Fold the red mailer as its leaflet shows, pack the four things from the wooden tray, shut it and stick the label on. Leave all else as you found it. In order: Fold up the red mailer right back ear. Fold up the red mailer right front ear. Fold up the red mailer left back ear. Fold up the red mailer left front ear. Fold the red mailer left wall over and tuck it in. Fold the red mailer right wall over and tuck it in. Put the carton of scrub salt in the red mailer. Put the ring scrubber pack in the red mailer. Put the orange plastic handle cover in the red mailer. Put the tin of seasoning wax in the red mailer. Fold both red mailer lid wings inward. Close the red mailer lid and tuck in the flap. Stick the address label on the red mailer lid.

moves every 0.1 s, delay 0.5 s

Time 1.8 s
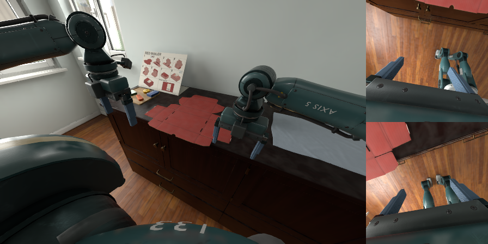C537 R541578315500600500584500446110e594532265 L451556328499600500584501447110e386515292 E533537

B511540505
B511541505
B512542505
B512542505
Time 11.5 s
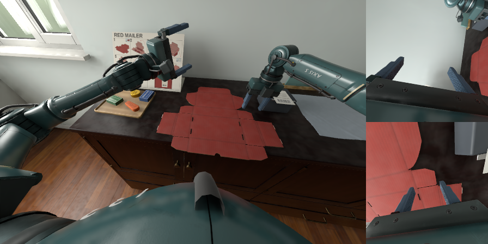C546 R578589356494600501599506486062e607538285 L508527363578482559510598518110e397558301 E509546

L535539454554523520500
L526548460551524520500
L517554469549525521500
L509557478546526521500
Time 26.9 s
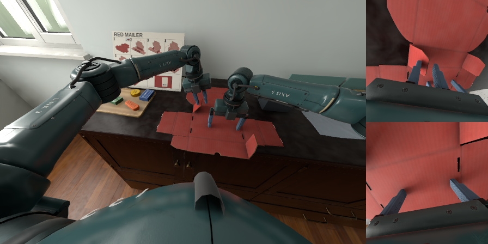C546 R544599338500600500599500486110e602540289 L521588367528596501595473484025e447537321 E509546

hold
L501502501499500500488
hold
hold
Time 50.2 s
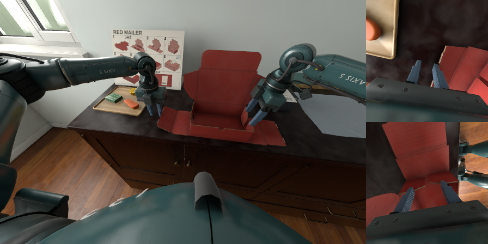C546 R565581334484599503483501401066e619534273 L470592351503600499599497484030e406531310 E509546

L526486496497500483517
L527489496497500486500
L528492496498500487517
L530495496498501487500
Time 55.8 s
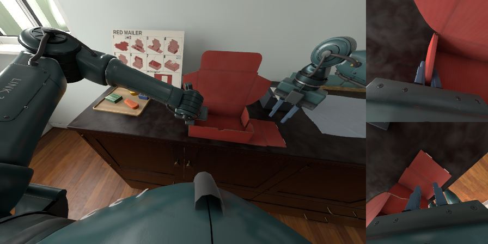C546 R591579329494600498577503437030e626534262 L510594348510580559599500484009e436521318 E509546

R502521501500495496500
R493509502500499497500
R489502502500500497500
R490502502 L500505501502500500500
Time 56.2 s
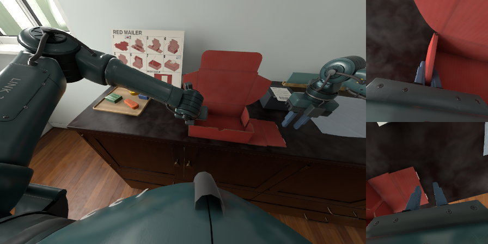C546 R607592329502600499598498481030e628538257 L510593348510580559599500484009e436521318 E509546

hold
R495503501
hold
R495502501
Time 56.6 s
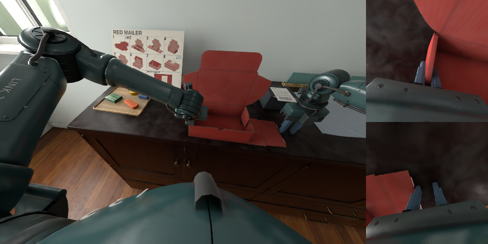C546 R606597329507600499599493486029e627539259 L510593348510580559599500484009e435521318 E509546

R496499501500501501500
R497495501
R497491501500501503500
R496489501500500506500
R494488501501500510500
R492486501502500513500
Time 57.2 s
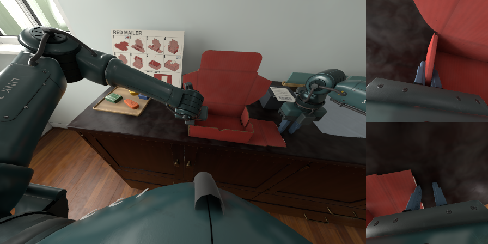C546 R606597329508600499599492485029e627539259 L510593348509580559599500484009e436521318 E509546

R489486502503500516500
R485486502503500518508
R478485503503499521500
R472484504503499522518 L500505501
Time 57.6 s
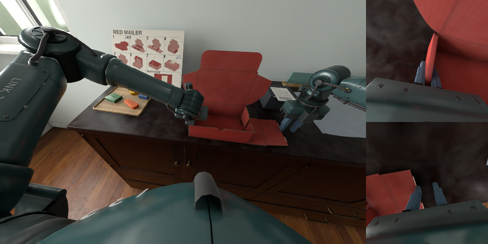C546 R606594329503600499599496484029e628538258 L510593348509580559599500484009e436521318 E509546

R469485504503499521500
R470485504503500519517
R471488504502500516500
R471492503502500513517e500501500
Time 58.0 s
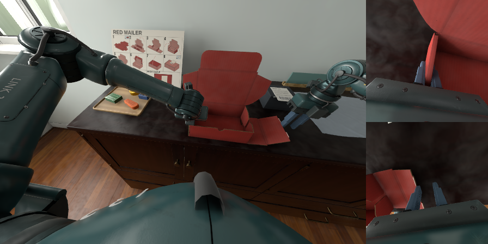C546 R602588330482598504597518484036e629538255 L510593348509580559599500484009e436521318 E509546

R470495503502499513500
R467497503502499513509
R461505504502499514500
R458511504502500514500
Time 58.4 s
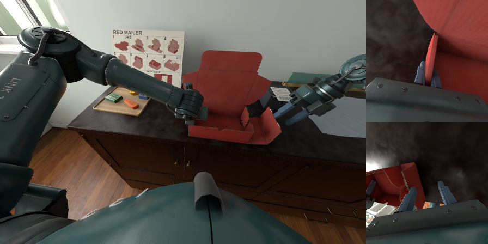C546 R591581331455589508588545486062e630540254 L510593348509580559599500484009e436521318 E509546

R472510502501500509500
R489504501
hold
hold
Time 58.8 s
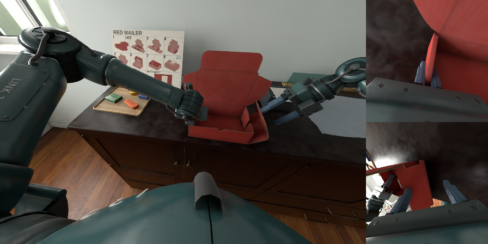C546 R578579333440579510578561488080e629543255 L510594348510580559599500483009e436521318 E509546

hold
R489502502500500493489
R479503503502501486479
R476504504505502479500
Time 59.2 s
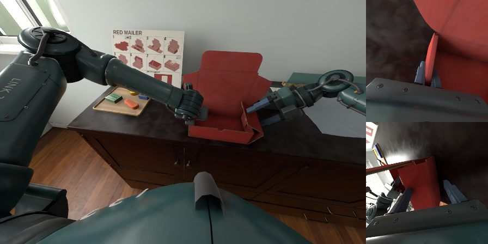C546 R568582334431572512571570489080e629545256 L510594348510580559599500483009e436521318 E509546

R483506503507503475488e493483516
R491508503509504474500e492482516
R496510504509504474495
R501512505509505474500
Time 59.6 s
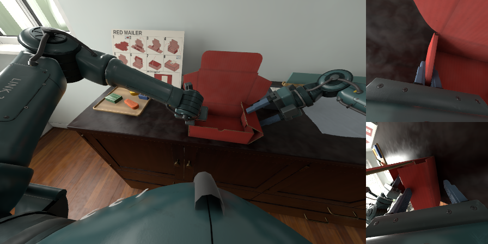C546 R565582334436576512575565489072e627544258 L510594348510580559599500483009e435521318 E509546

R502513505510507474493
R505513505510508475494
R506513505510508476490
R511513505511509478500
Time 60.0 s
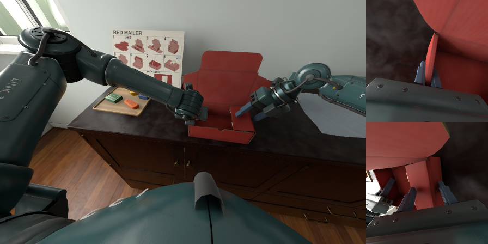C546 R559584335466591523592537490053e625537265 L510593348510580559599500484009e436521318 E509546

R515511504511509481471
R513507501508505489500
R508502500505501497463
R507500500504499502500
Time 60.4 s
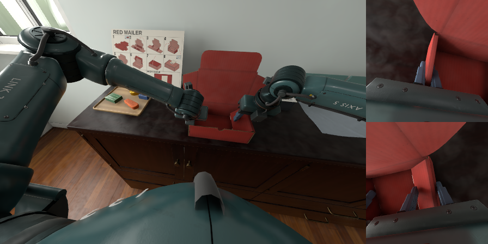C546 R560589337503593537599503484045e619534273 L510593348509580559599500484009e436521318 E509546

R506500500504498504490
R502501500506496505490
R499500500507495506492
R497499500506495505480
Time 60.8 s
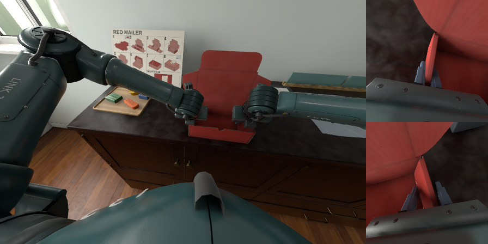C546 R564592337526584548596485475036e617535275 L511593348510580559599500484009e436521318 E509546

R498499501504496504497
R499506502503499502497
R499512502
R500516500
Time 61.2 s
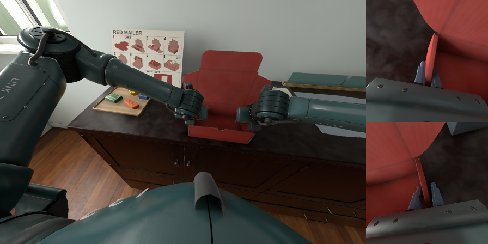C546 R566592337518581556597494479016e622537269 L510593348510580559599500484009e436521318 E509546

R500522500
R500522499498500500508
hold
hold
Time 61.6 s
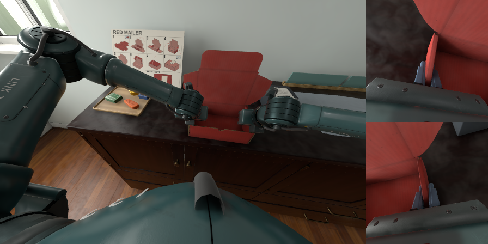C546 R565592337510578561599500483009e623538266 L510593348510580559599500484009e436521318 E509546

hold
hold
hold
R501509501 L499500500502500500521
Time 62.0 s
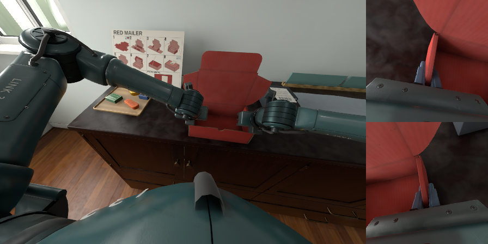C546 R565594338510579560599500483010e623539267 L510594348510580559599500484009e436521319 E509546

R501504501502500500490 L499495498502501500500
R501503502 L499495498
hold
R501503502502500499500
L500497499500500500540
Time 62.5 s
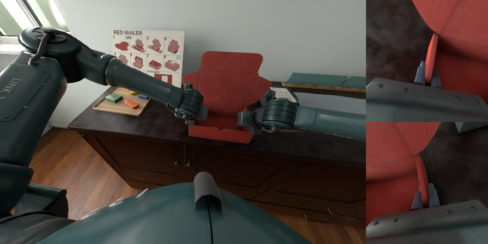C546 R565594337510580559599500483009e623539267 L510593348510580559599500484009e436521318 E509546

L498478490497500500540
R500503503 L494459481493500501540
R495502508502499499500 L482455483491498501540
R488501514502497500500 L470464491491496501540e468478485
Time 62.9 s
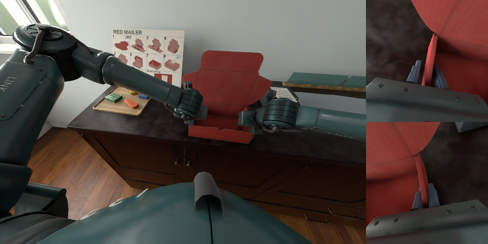C546 R565594337510580559599500483009e623538266 L510592347510579560599500483030e435520318 E509546

R484500517502496500500 L455475502492495501534e457488483
R483500517501496500500 L445482510493494500500e450496480
R483499517501496500500 L439486514493492500500
R484498516501497500500 L439487515493492500500
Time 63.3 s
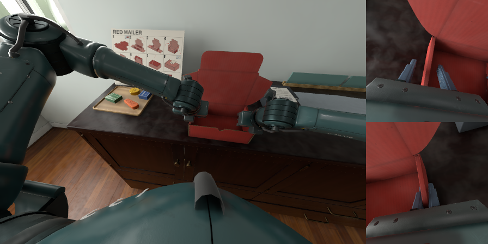C546 R565594337510580559599500484009e623539267 L508581342510583556599500483061e430512315 E509546

R490498510501498500500 L440487515494492500500
L440487514494492500500
L439487514494492501500
R500500500 L439487515494492501500e472507475
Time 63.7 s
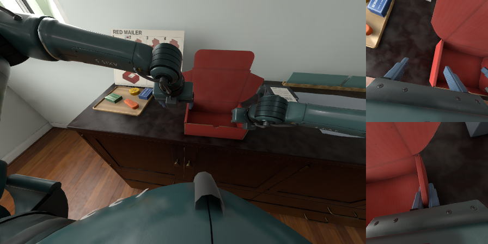C546 R558594344507579561599500489009e618539273 L489571343505588547600499491097e410510306 E509546

L439487515494492500500e477506477
L440487514494493500500e481506480
L440487514494493501500
L444488513494493501500
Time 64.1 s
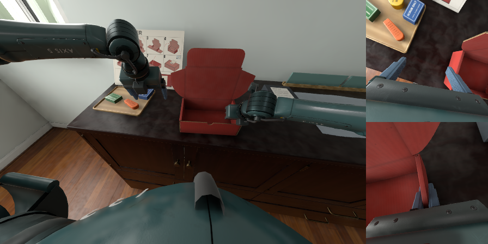C546 R555593347505579561600500492009e616539276 L467566348501592540600498501100e396513298 E509546

L464492509496495500500
L486497503
hold
hold
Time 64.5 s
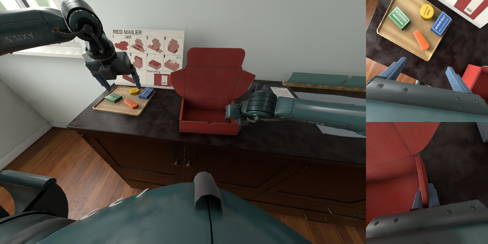C546 R555593347505579561600500492009e616539276 L438560355497595530599499513100e384516287 E509546

hold
hold
hold
L501500500
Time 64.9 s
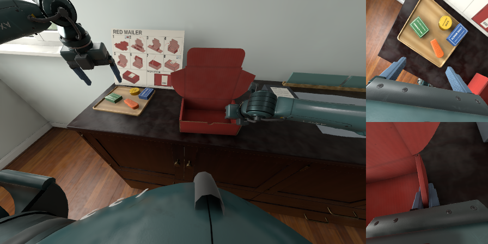C546 R555593347505579561600500492009e616539276 L425557358496597525598499519100e383517285 E509546

hold
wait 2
B501503498
B505509491
B510518482
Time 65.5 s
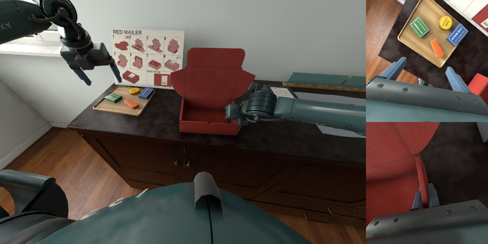C546 R555593347505579561600500492009e616539276 L426557358495597525598500519100e383517285 E509546

B514524476
B514525475
B511520480
B506512488
hold
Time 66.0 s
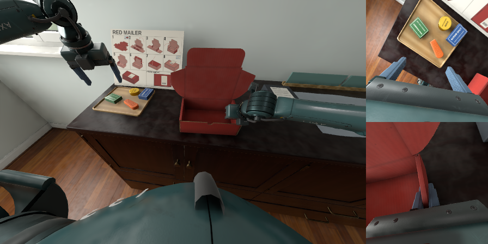C546 R555593347505579562600500492009e616539276 L426557358495597526598500519100e382517288 E509546

hold
hold
hold
hold
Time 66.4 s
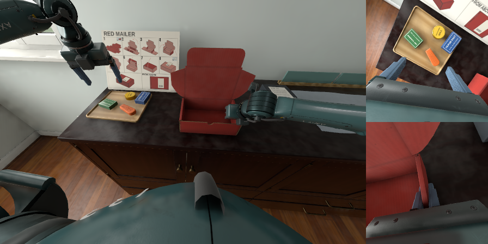C546 R555593347505579561600500492009e616539275 L426557357495597525598500519100e383517286 E509546

R501501500500501500521e499496501 L513510515497507500462e511492515
R501502501 L525519531494514500500
L532525540493517500500
R501501499 L532526539493517500500
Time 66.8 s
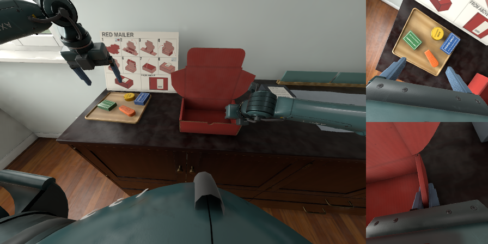C546 R555593347505579561600500492009e616539276 L426557358495597525598500519100e383517285 E509546

R500485493498500500500 L531524538494517500500
R499469486496500500500 L530526536494517500500
R498458483496500500500 L522534526496512499500
R498461483496500500500 L512540515498507499500
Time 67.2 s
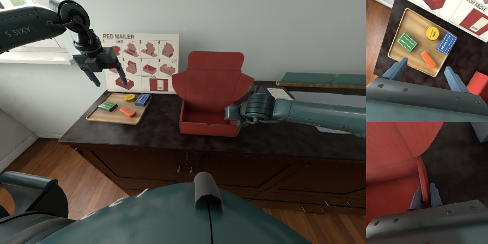C546 R555595347506579562600500491025e616540276 L432564366498598520600501507084e391517296 E509546

R499475489497500500500 L503528507
L501511502
hold
hold
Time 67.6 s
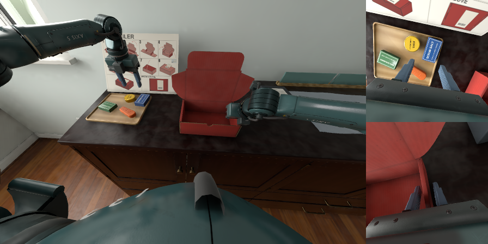C546 R555587344506581558600500491030e617534274 L444575380502599511599500483062e408522309 E509546

hold
hold
L500499500
R501500500
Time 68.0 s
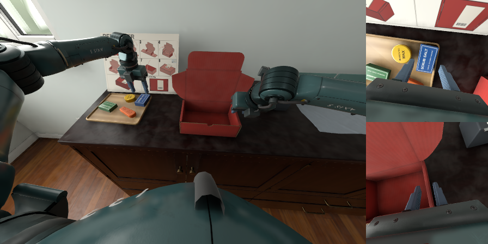C546 R555578340505583556600500491030e618531273 L446584383503599510598499480062e410525311 E509546

hold
hold
hold
L499517502
L499533505500499500500
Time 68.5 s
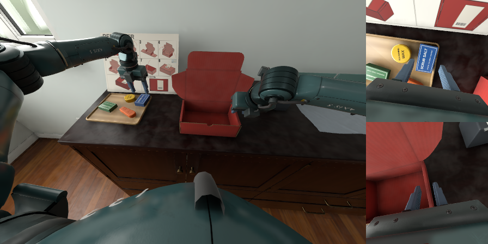C546 R555579340505583556600500491030e618531273 L446584383503599510598499480062e410525311 E509546

L499534504e504513504
L500521502500499500497e503505502
L500508500
L500503500500500500497
L500500500
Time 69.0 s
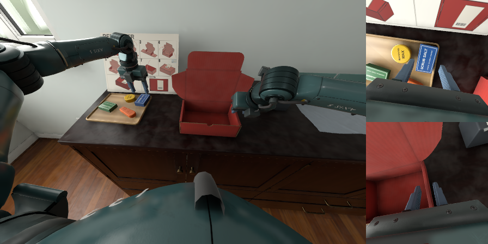C546 R555579340505583556600500491030e618531273 L446588383503599510598499480062e410528312 E509546

L500500500500500500497
hold
L500500500500500500497
hold
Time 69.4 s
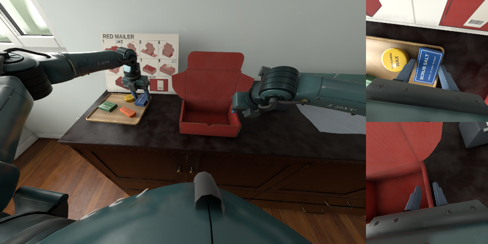C546 R555579340505583556600500491030e618531273 L446596384502599510598499481056e411530312 E509546

R501500500499500501525 L500496500
R505499500496503506500 L500474500500500500497
R510498500492506511500 L501451499
R513496500490507514500 L506445492
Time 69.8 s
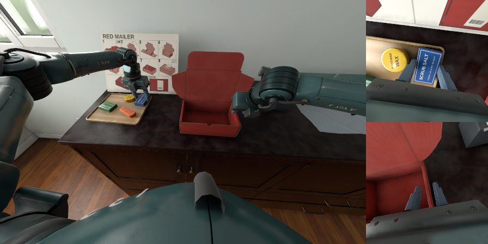C546 R555579340505583556600500491030e618531273 L446596384503599510598499481052e411530312 E509546

R513496499490507514500 L513456483
R512497500490508514500 L524475470
R513497500489508514500 L533490459
R513496500489507514500 L538499452
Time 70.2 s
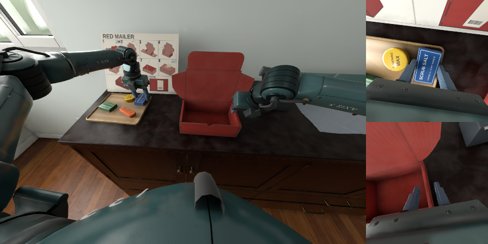C546 R556578340502585553599505488045e620532271 L446589384503599510598499481052e411526311 E509546

R512495500490507514500 L540500451e497489495
R512496500490508514500 L541501451
R513496500490508514500 L542501453
R513495501490507514500 L547501464500499500500
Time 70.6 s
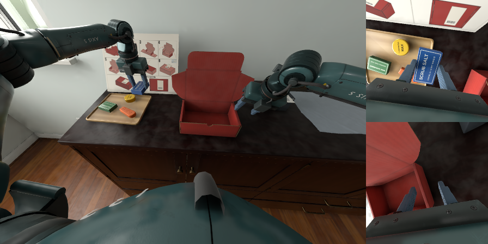C546 R561577340491590542595520477055e622532268 L451574377503599510598499481051e409520309 E509546

R512495501490507514500 L553501477499498500500
R511495502490508514500 L559502489499497500500
R510496503489508514500 L562502497499496500500e555494517
R508495505489507514500 L564501500500496500500
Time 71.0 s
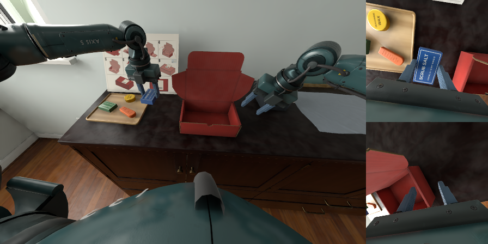C546 R567575340474592528585535461055e625534264 L469574355503599510598499481051e407515307 E509546

R505495506490507514500 L561504500500496500500
R503496508490508514500 L547519500500497499500
R502496509490508514500 L529532500500498499500
R500496510490507514500 L512525501
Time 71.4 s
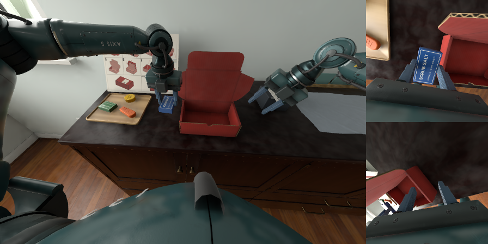C546 R572573341458589519571545446055e625536263 L492574347502599510599500484051e425513314 E509546

R500495511490507514500 L503510501
R501495511490507514500
R501496511490508514500
R501496512490508514500
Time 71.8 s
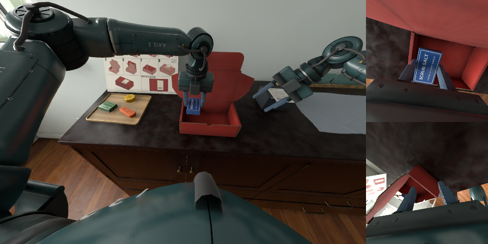C546 R574571343444582512557549434055e624537265 L513577347501600510599500489051e441514317 E509546

R501495512490508514500
R501495511489507514500
R501495512490507514500
R502495512490508514500
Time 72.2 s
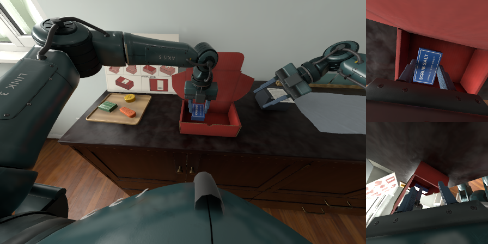C546 R574569348428569507538547420055e621541270 L516584347502599510599499490051e445518318 E509546

R502495512490508514500
R502494512490507514500
R502495513490507514500
R502495513489508514500
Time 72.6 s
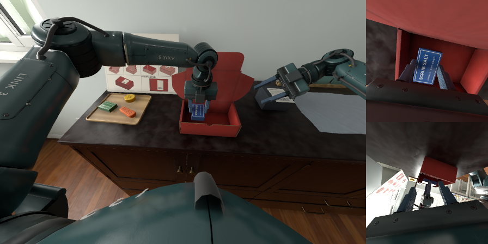C546 R575567353416554506519540410055e617544275 L516584347502599510599499490051e445518318 E509546

R503495513490508514500
R503495513490507514500
R502495513490507514500
R502494513490508514500
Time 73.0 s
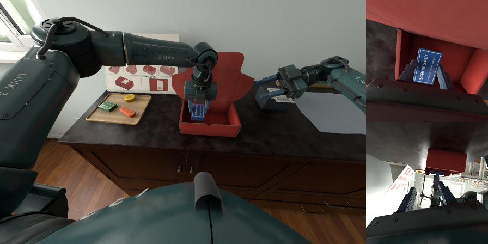C546 R575565358408537509502529404055e612547279 L516584347502599510599499490051e445518318 E509546

R503495512490507513500
R503497508494505508500
R501499504498502503500
hold
